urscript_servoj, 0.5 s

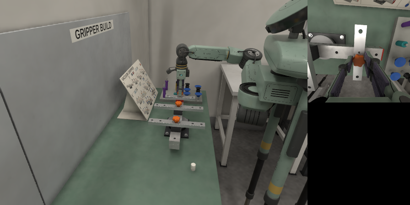R joints 94 111 -79 107 -67 94 3, 594 -268 157, 0 0 -100, 23 -97 0, 32. Torso joints 610. Base. Camera 355 824 644, 31 -84 -45, -94 -35 -1
servoj([1.6330, 1.9370, -1.3766, 1.8636, -1.1680, 1.6381, 0.0451])
rq_move(187)
set_torso([0.610])
set_base([0.000, 0.000, 0.0000])

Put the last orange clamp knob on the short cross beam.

servoj([1.6356, 1.9423, -1.3851, 1.8652, -1.1656, 1.6320, 1.2096])
rq_move(213)
set_torso([0.611])
set_base([0.000, 0.000, 0.0002])
